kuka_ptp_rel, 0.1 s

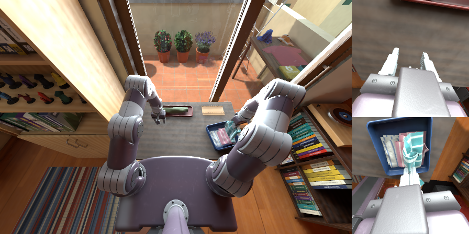R joints 33 27 40 84 0 29 -52, 389 -402 182, -1 0 -100, 32 -95 0, 4. L joints -9 59 6 95 0 20 4, 478 123 105, 0 0 -100, -8 -100 0, 55. Torso joints 833. Base. Head 0 57. Camera 13 -1 895, 54 0 -84, 0 -100 0

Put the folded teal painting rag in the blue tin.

R: PTP_REL {A1 -0.52, A2 -0.03, A3 0.53, A4 0.43, A5 -0.05, A6 -0.94, A7 0.72}
R: GRIP(6.0)
